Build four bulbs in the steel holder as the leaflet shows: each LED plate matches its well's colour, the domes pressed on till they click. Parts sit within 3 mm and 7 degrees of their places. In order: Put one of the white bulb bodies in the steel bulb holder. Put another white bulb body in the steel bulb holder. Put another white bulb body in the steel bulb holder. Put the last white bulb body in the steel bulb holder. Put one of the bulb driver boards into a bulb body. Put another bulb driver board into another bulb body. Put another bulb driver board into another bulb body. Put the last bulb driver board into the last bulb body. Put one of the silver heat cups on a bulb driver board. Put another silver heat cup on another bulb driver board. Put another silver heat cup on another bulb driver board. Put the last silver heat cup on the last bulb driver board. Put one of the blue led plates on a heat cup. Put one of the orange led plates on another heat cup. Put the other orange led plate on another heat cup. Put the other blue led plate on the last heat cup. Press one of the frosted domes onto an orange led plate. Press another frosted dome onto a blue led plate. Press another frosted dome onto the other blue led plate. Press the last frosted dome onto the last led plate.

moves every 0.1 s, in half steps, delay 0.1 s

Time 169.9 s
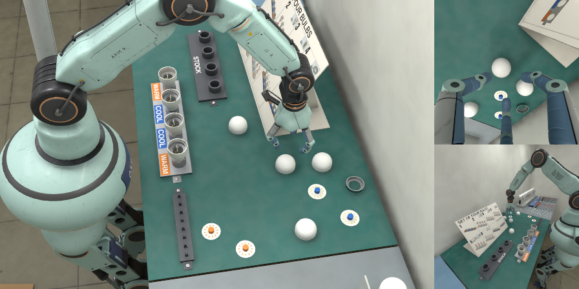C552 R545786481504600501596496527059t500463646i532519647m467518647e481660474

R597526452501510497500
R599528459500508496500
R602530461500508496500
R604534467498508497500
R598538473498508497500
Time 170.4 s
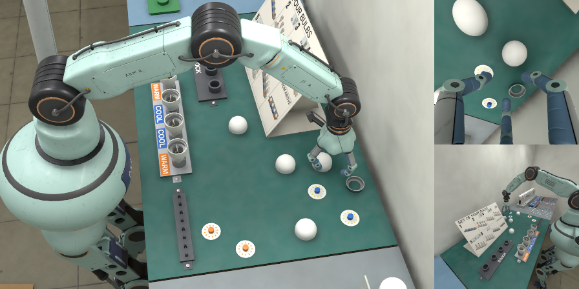C552 R573794468506600501598494519059t500463646i532519647m467518647e494682468

R573538483
R548534491
R524520498
R507508500501500497500
R501500502
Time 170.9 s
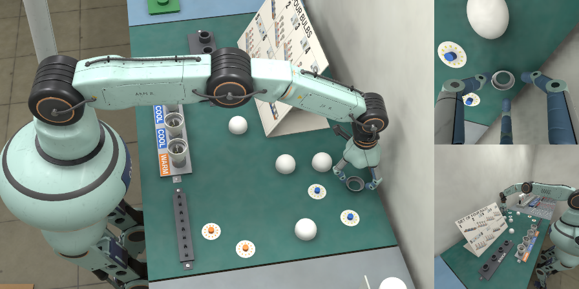C552 R587802465507600500598494517059t500463646i532519647m467518647e501710465

hold
hold
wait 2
R497504495
R495510491499500503500
R497514490
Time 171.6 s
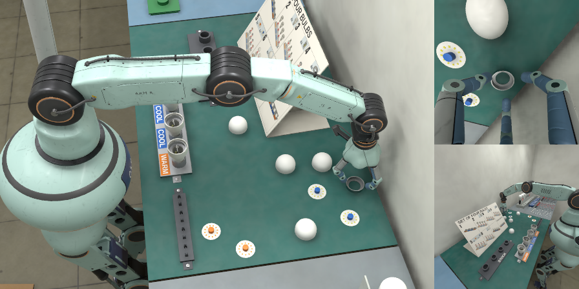C552 R587802465507600500598493517059t500463646i532519647m467518647e501709465

R499516494
R499518498
R498520501
R500514500
hold
